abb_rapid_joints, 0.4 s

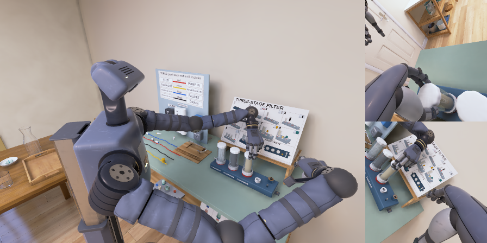R joints 61 17 -14 63 73 -83 -61, 696 -140 261, 29 31 -91, 22 90 38, 96, tips 15 -12 123, 21 106 124, 4 106 125, -13 107 122, -28 104 102. L joints 71 16 -37 43 78 -100 -80, 647 160 173, 0 1 -100, 15 99 1, 45, tips 16 -16 124, 25 -76 125, 6 -76 125, -10 -43 56, -22 -42 52. Torso joints 747. Base. Camera 213 -602 742, 9 91 -41, 99 -12 -3
T_ROB_R: MoveAbsJ [60.5,16.6,-13.8,63.0,72.8,-83.2,-61.4], vmax, fine, tool0;
T_ROB_R: g_MoveTo 96.0;
T_ROB_R: Set_thumb [15.0,-12.0,123.1];
T_ROB_R: Set_index [21.1,105.7,124.2];
T_ROB_R: Set_middle [4.0,106.3,125.3];
T_ROB_R: Set_ring [-12.5,106.7,121.6];
T_ROB_R: Set_little [-28.1,104.4,102.2];
T_ROB_L: MoveAbsJ [70.6,16.0,-36.5,42.8,78.2,-100.1,-79.7], vmax, fine, tool0;
T_ROB_L: g_MoveTo 45.3;
T_ROB_L: Set_thumb [16.3,-15.8,124.4];
T_ROB_L: Set_index [24.5,-75.9,125.5];
T_ROB_L: Set_middle [6.5,-76.3,125.5];
T_ROB_L: Set_ring [-10.2,-42.5,56.5];
T_ROB_L: Set_little [-21.8,-41.6,51.5];
Set_torso [747.4];
Set_base [0.0,0.0,0.0];

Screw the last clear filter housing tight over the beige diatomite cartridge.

T_ROB_R: MoveAbsJ [60.6,16.5,-13.8,62.7,72.8,-83.2,-61.5], vmax, fine, tool0;
T_ROB_L: MoveAbsJ [71.4,15.5,-36.7,40.9,78.1,-100.4,-81.4], vmax, fine, tool0;
T_ROB_L: g_MoveTo 46.3;
T_ROB_L: Set_thumb [16.4,-13.9,124.4];
T_ROB_L: Set_index [24.8,-77.4,125.5];
T_ROB_L: Set_middle [6.6,-77.9,125.5];
T_ROB_L: Set_ring [-10.4,-42.8,56.7];
T_ROB_L: Set_little [-21.1,-40.8,52.1];
Set_base [-0.1,0.1,0.0];
